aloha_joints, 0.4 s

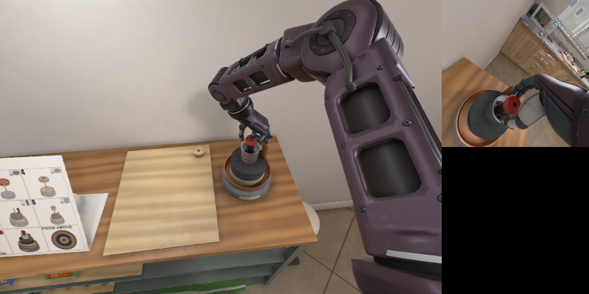R joints 113 9 -146 77 113 -78 149, 542 -156 220, 1 9 -100, -17 -98 -9, 45, tips 13 10 104, 20 68 105, 6 68 105, -8 35 49, -18 34 44. Torso joints 805. Base. Camera 130 -11 664, 66 -8 -75, -13 -99 0
[1.973, 0.165, -2.548, 1.349, 1.969, -1.354, 2.596, 0.56, 0.013, 0.010, 0.104, 0.020, 0.068, 0.105, 0.006, 0.068, 0.105, -0.008, 0.035, 0.049, -0.018, 0.034, 0.044, 0.805, 0.000, 0.000, 0.000]

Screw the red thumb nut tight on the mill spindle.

[2.012, 0.391, -2.426, 1.714, 1.405, -1.164, 2.205, 0.56, 0.013, 0.011, 0.104, 0.020, 0.069, 0.105, 0.006, 0.068, 0.105, -0.008, 0.034, 0.055, -0.017, 0.034, 0.047, 0.805, 0.000, 0.000, 0.000]
